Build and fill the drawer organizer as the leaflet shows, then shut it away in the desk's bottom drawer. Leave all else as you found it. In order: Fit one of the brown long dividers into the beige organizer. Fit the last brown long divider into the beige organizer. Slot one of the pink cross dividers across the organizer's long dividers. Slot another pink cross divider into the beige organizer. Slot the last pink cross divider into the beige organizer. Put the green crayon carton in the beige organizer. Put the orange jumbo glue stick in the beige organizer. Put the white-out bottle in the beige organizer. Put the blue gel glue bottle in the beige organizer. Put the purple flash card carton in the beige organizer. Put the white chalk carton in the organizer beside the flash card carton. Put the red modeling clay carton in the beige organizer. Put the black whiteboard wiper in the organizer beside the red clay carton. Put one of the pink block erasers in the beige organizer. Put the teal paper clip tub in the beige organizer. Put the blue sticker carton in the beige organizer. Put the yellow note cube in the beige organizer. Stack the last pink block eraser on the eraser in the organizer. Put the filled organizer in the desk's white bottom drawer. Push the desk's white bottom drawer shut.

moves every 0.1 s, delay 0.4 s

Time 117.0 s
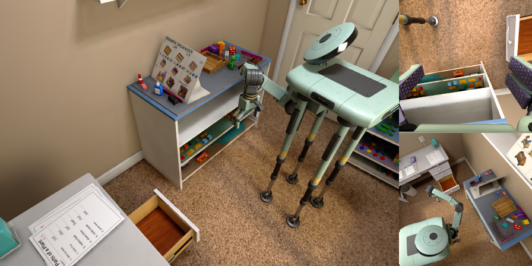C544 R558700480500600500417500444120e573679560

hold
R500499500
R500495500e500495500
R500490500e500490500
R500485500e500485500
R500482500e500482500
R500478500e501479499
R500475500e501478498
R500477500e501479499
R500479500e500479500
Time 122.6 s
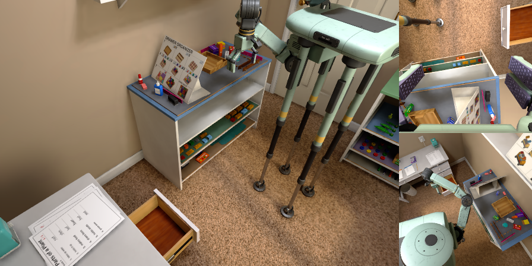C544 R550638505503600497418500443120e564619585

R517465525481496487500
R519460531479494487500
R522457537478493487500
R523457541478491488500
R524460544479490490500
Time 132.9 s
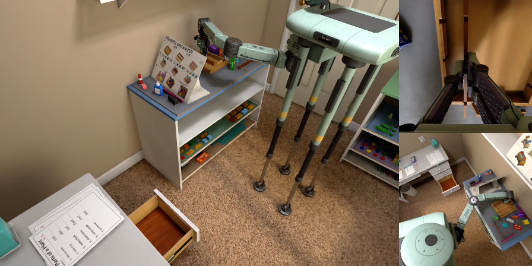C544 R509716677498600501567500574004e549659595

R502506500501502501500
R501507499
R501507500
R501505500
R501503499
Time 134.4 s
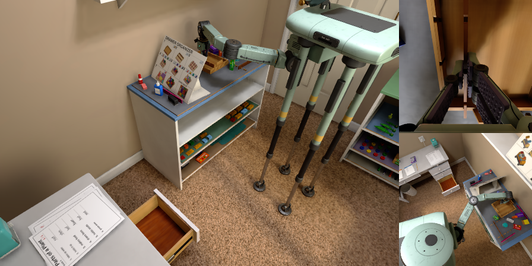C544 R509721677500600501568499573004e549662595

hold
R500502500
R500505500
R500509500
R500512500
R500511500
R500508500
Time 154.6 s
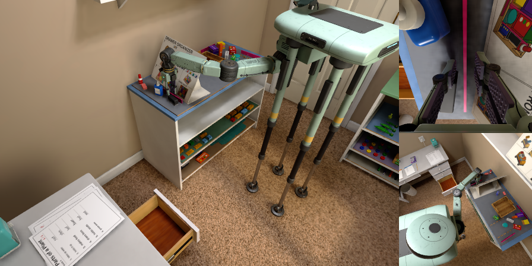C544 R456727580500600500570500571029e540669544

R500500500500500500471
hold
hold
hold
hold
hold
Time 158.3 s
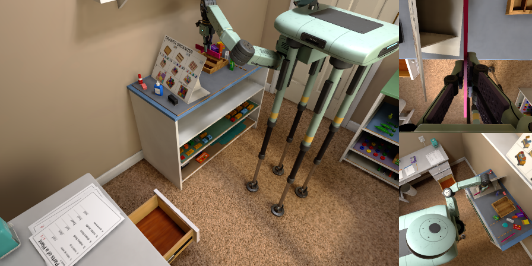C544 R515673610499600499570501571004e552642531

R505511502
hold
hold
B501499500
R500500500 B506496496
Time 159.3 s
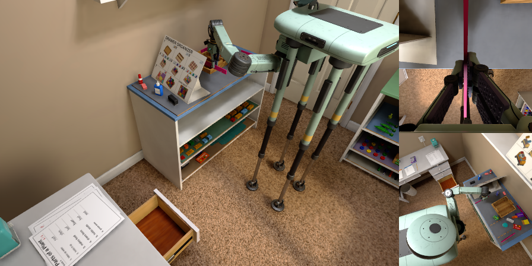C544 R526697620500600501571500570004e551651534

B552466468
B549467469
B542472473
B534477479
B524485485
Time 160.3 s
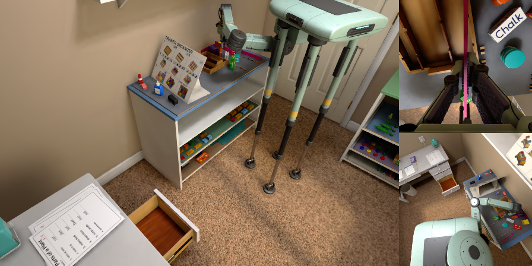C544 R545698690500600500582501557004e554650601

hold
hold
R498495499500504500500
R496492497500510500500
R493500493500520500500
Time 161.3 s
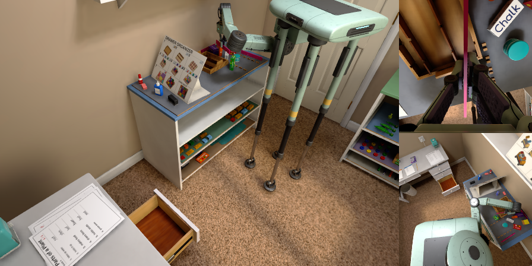C544 R542698687500600500595500532004e555652598

R488519489500534500500
R488519489500534500500
R489519489501531500500
R490517491501526500500
R493513494500520501500
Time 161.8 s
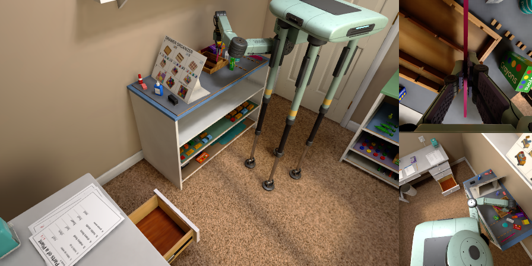C544 R535709680501600502593499464004e556661593

R496508496500513501500
R498504498500506500500
hold
hold
hold
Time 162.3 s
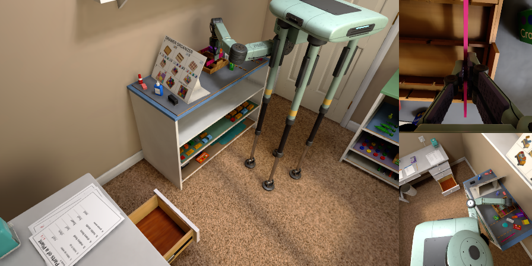C544 R531716677501600502574500433004e557667590

R500502500
R500504499501500499500
R500506499
R500506499
R499505500
R499504499
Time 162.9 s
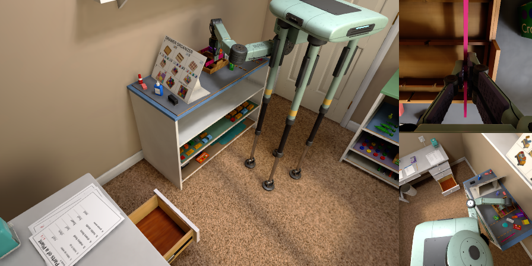C544 R531717676502600502573500432004e557668590

hold
R499502498
R499503499500500500500
R499504500499500501500
R500504501499500501500
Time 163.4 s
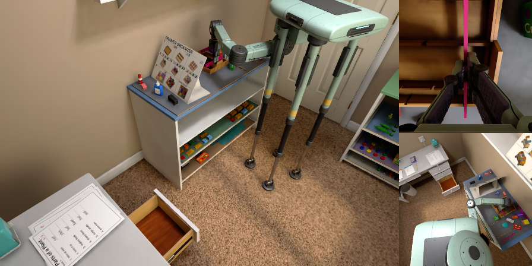C544 R531719676502600502573500432004e557669589

R501504501499500501500
hold
hold
hold
R501504501
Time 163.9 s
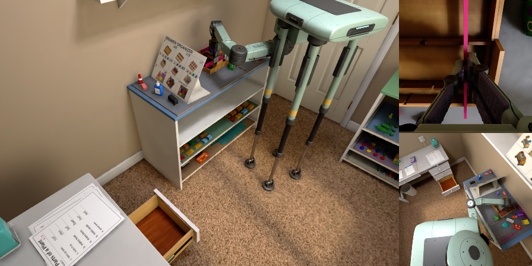C544 R531720676500600500573500432004e557668590

R501507501
R501511501
R500514500
R500515500
R500517500
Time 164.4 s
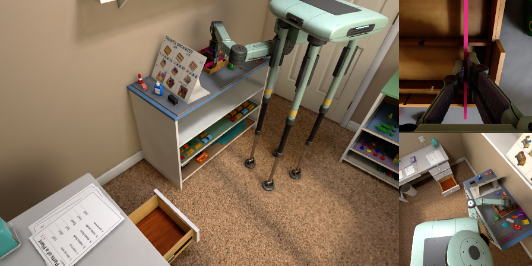C544 R531722676499600499573500432004e557668590

hold
hold
hold
hold
R500509501
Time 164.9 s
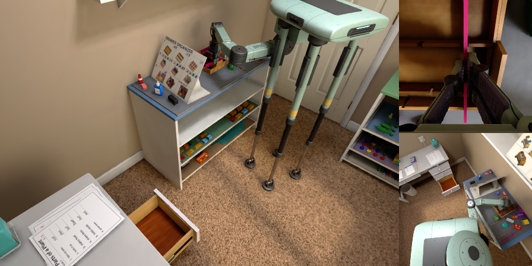C544 R531723676500600500573501432004e557670590

R501505501500500499500
R501499501502500498500
R501493501503500498500
R501489502504500497500
R501489501504500497500
R501493501504500496500
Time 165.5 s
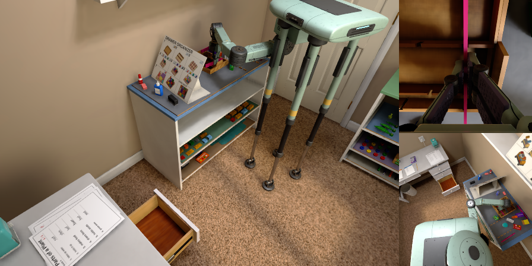C544 R531723676500600501573500432004e557670589

R501496502504500496500
R501498502503500497500
R501499501
hold
hold
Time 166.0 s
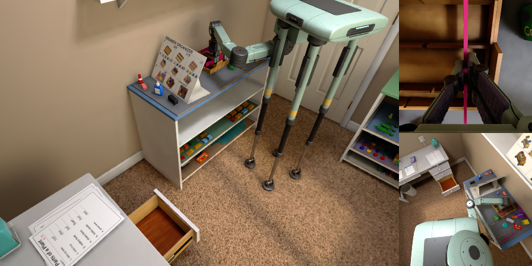C544 R531719677506600508573501432004e558671588

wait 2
R499501500501500499500
R499503499
R499505499501500499500
R500506500
R500505499
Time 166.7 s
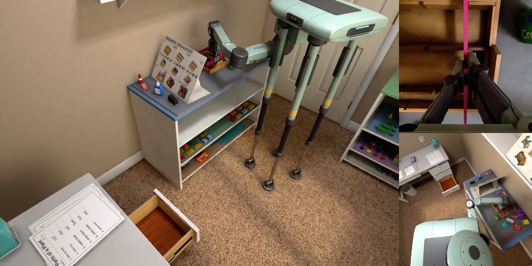C544 R532719677508599510573501432004e559672587

R499503499
R499502499
hold
R499502499499500500500
R500502499499500501500
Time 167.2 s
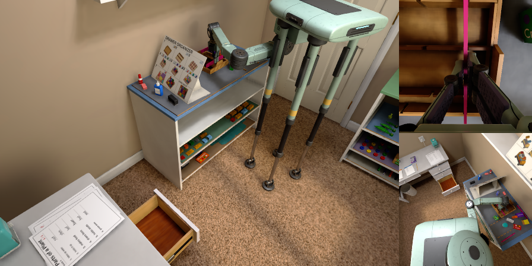C544 R531721677509599511573501432004e559673587

R500503500498500502500
R501504501498500502500
hold
hold
hold
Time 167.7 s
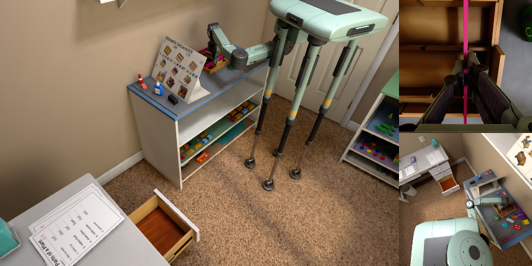C544 R531722677508599510573501432004e559673587

R500502500
R500505500
R500509500
R500511500
R500510500
R500507500
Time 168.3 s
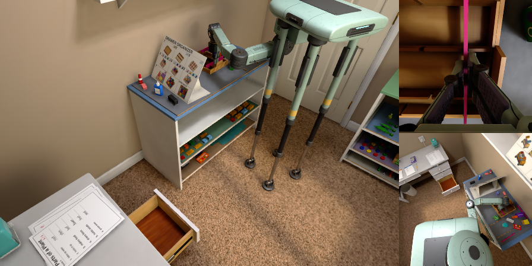C544 R531723677507599508573500432004e559673587

R500504500
hold
hold
R500500500500500500510
R500500500500500500509
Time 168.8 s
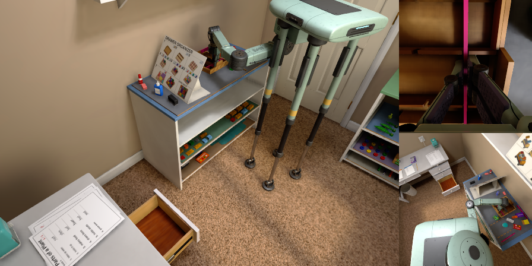C544 R531728677507599508573501432004e559675587

hold
hold
hold
hold
R500494500
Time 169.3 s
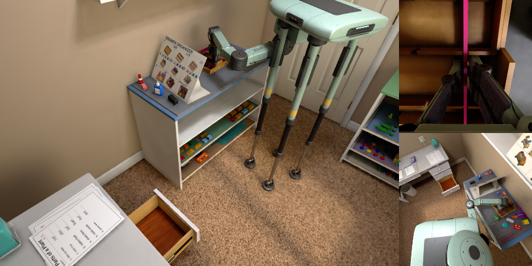C544 R531728677507599508573501432015e559675587

R500486500
R500473500
R499463501500500500514
R498461507
R497467516500500501500
R494481532500500503500
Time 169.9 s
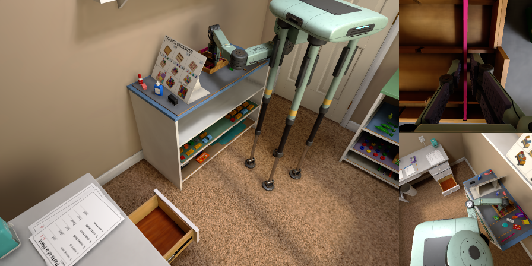C544 R531720677507599508573501432015e559672587

R490495546500500504500
R488504558500501505500e479497550
R487508564500501506500e480501557
R486509567501500506500e484500559
R486510567501500506500
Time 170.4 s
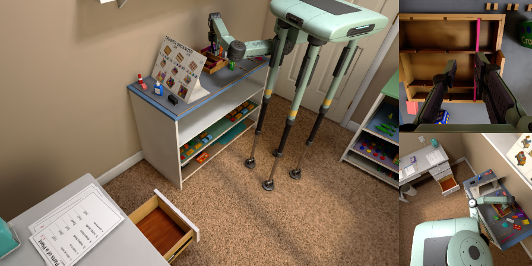C544 R529708690504600508573503432029e553663599

R487510562501501506500
R488508555501501506500
R491506541501500505500
R494504525
R497502512502500502500
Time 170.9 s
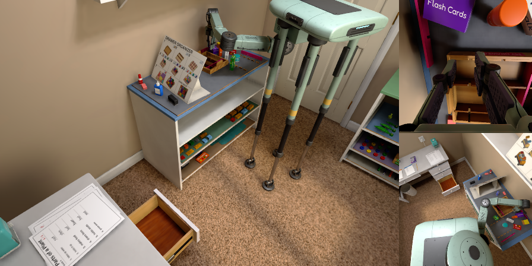C544 R522713724495600508572510431029e545663631

hold
hold
R500500500
R499501500
R494504499
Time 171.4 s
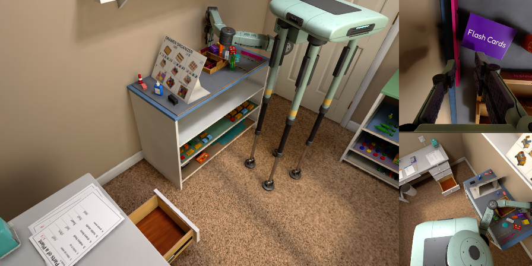C544 R519714737490599510571514431029e545663643

R488508497501500501500
R480515494502500503500
R474520492503499504500
R478523494503499503500
R486522496502499502500
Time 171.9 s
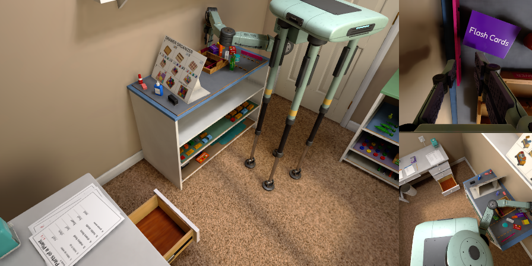C544 R516717736489599511571516431029e545664642

R494516498501500501500
R498510499
R500505500
hold
hold
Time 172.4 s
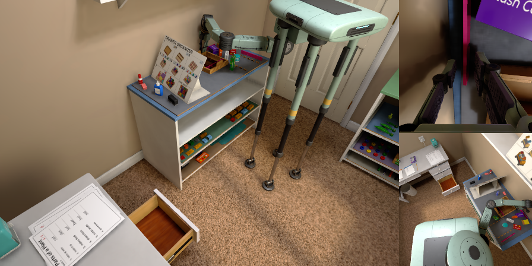C544 R508727733485598514571520432029e545670639

R500500500500500500471
hold
hold
hold
hold
hold
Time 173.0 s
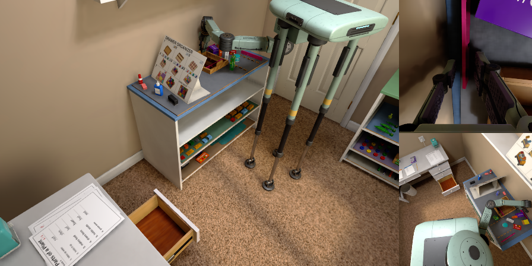C544 R508728733485598514571521432028e545670639

hold
hold
hold
hold
hold
